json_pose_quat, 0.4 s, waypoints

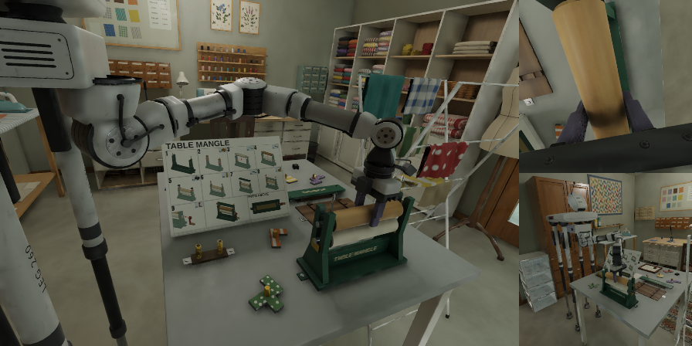R 813 -111 156, 0 0 -100, 3 -100 0, 47. Base. Camera 341 -529 500, 34 86 -39, 94 -34 6
{"arm": {"position": [0.813, -0.111, 0.156], "rotation": [0.000, 1.000, 0.013, 0.001], "gripper": 0.047}, "base": [0.000, 0.000, 0.000]}

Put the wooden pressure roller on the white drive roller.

{"arm": {"position": [0.813, -0.111, 0.155], "rotation": [0.001, 1.000, 0.013, 0.001], "gripper": 0.064}}
